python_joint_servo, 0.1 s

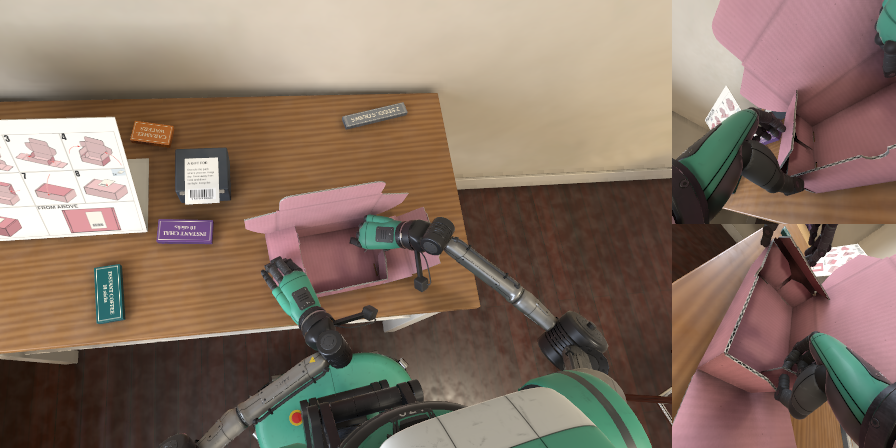R joints 27 38 -43 102 57 -52 -44, 470 -86 36, 27 -2 -96, 26 97 5, 0, tips 17 37 105, 19 51 106, 7 46 60, -10 43 56, -22 42 51. L joints 16 35 -60 127 -31 -94 71, 396 122 91, 33 22 -92, -90 -20 -38, 76, tips 15 0 125, 21 -92 125, 4 -91 125, -13 -92 122, -27 -92 108. Torso joints 301. Base. Camera 203 191 1105, 28 -19 -94, -23 -97 13
right.servo_j([0.473, 0.666, -0.754, 1.772, 0.993, -0.913, -0.763])
right.gripper.move(0.000)
right.move_thumb(0.017, 0.037, 0.105)
right.move_index(0.019, 0.051, 0.106)
right.move_middle(0.007, 0.046, 0.060)
right.move_ring(-0.010, 0.043, 0.056)
right.move_little(-0.022, 0.042, 0.051)
left.servo_j([0.287, 0.617, -1.043, 2.219, -0.540, -1.633, 1.242])
left.gripper.move(0.076)
left.move_thumb(0.015, 0.000, 0.125)
left.move_index(0.021, -0.092, 0.125)
left.move_middle(0.004, -0.091, 0.125)
left.move_ring(-0.013, -0.092, 0.122)
left.move_little(-0.027, -0.092, 0.108)
torso.move(0.301)
base.move(0.000, 0.000, 0.000)

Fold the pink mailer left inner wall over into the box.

right.servo_j([0.463, 0.655, -0.765, 1.726, 1.013, -0.895, -0.798])
right.move_thumb(0.021, 0.057, 0.093)
right.move_index(0.023, 0.035, 0.094)
right.move_middle(0.007, 0.045, 0.063)
right.move_ring(-0.010, 0.044, 0.056)
right.move_little(-0.021, 0.042, 0.051)
left.servo_j([0.342, 0.608, -1.048, 2.197, -0.448, -1.628, 1.092])
left.gripper.move(0.074)
left.move_thumb(0.016, -0.003, 0.125)
left.move_index(0.021, -0.092, 0.126)
left.move_ring(-0.013, -0.087, 0.122)
left.move_little(-0.027, -0.089, 0.109)
torso.move(0.300)
